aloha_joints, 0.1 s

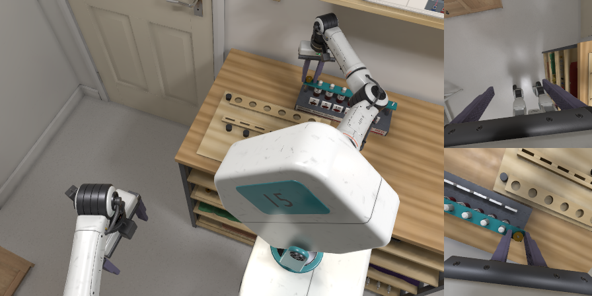R joints -52 69 70 63 -109 98 -152, 174 -766 109, 0 0 -100, 96 27 0, 33. L joints 117 25 -94 94 -65 96 -111, 432 86 307, 0 0 -100, 0 -100 0, 128. Torso joints 389. Base. Camera 128 234 1172, 19 -47 -86, -93 -38 0
[2.047, 0.444, -1.639, 1.634, -1.133, 1.679, -1.942, 1.00, -0.901, 1.208, 1.219, 1.105, -1.896, 1.717, -2.651, 0.26, 0.389, 0.000, 0.000, 0.000]

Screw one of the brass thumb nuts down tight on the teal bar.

[2.047, 0.444, -1.640, 1.633, -1.133, 1.679, -1.941, 1.00, -0.914, 1.214, 1.220, 1.101, -1.888, 1.714, -2.821, 0.26, 0.389, 0.000, 0.000, 0.000]
